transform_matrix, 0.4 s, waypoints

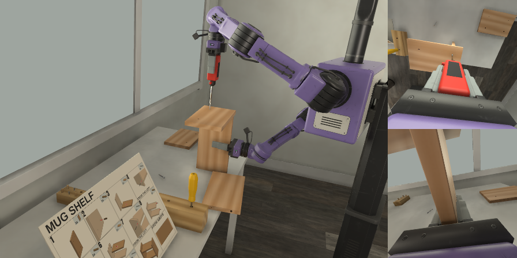R 528 75 905, 96 28 2, 28 -96 1, 22. L 570 89 1238, 0 0 -100, 25 -97 0, 46. Base. Camera -151 1261 1458, 53 -78 -34, -81 -58 7
right matrix: -0.020 0.284 0.959 0.528 0.005 -0.959 0.284 0.075 1.000 0.010 0.018 0.905; gripper: 0.022
left matrix: 0.968 0.251 0.000 0.570 0.251 -0.968 0.000 0.089 0.000 0.000 -1.000 1.238; gripper: 0.046
base: 0.000 0.000 0.000

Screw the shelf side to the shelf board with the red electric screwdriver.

right matrix: -0.005 0.284 0.959 0.528 -0.002 -0.959 0.284 0.075 1.000 0.000 0.006 0.906; gripper: 0.000
left matrix: 0.968 0.251 -0.001 0.570 0.251 -0.968 0.001 0.089 -0.001 -0.001 -1.000 1.231; gripper: 0.036
